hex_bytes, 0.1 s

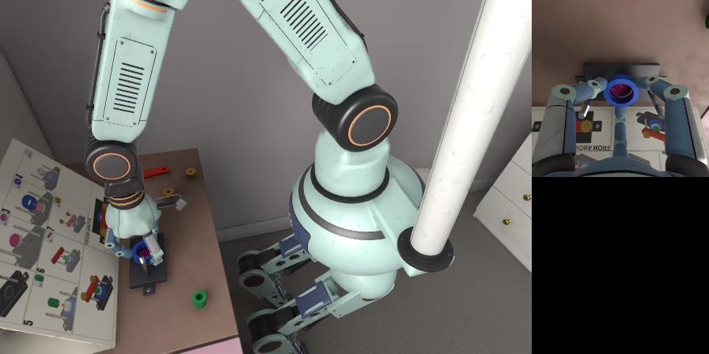R -219 569 394, 0 100 -1, -23 0 -97, 45, tips 0 -30 146, 27 16 146, -26 15 146. Base. Camera 610, 4 67 74, 100 -5 0

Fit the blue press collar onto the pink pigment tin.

8017FE812800800800C97800800800800800800800800800800800800
